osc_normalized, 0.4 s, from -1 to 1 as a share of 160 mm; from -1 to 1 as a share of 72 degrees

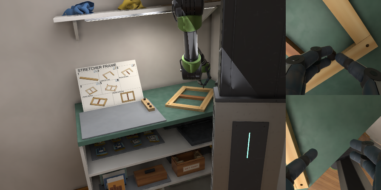R 465 10 87, -2 -7 -100, -27 -96 7, 55, tips 0 -36 145, 12 36 147, -12 36 147. L 614 143 80, -1 0 -100, 48 -88 -1, 5, tips 0 12 145, 12 -10 146, -12 -11 146. Base. Camera -980 188 662, 90 22 -38, 21 -97 -9

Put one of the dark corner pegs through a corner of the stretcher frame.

[0.001, -0.005, 0.000, 0.000, 0.000, 0.000, 0.12, 0.000, 0.000, 0.000, 0.000, 0.000, 0.000, 0.000, 0.000, 0.000, 0.138, -0.262, -0.117, 0.000, 0.000, 0.000, 1.00, 0.000, 0.000, 0.000, 0.000, 0.000, 0.000, 0.000, 0.000, 0.000, 0.000, 0.000, 0.000]
